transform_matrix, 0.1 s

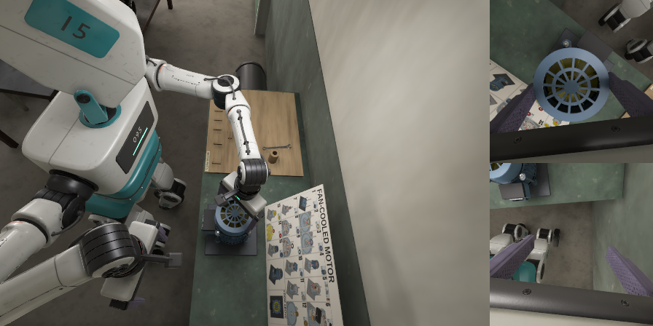R 307 -314 357, 0 0 -100, 0 -100 0, 128. L 465 -97 213, -8 -13 -99, -84 54 0, 122. Base. Camera 475 -338 1019, -2 47 -88, 97 22 9
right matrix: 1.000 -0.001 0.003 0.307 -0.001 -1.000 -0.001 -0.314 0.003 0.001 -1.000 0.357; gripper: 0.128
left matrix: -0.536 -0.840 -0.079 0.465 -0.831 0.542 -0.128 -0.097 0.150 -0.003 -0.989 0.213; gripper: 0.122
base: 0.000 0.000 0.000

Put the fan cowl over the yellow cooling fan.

right matrix: 1.000 -0.001 0.001 0.309 -0.001 -1.000 0.000 -0.315 0.001 0.000 -1.000 0.357
left matrix: -0.527 -0.846 -0.080 0.465 -0.838 0.533 -0.114 -0.097 0.139 0.007 -0.990 0.198; gripper: 0.114
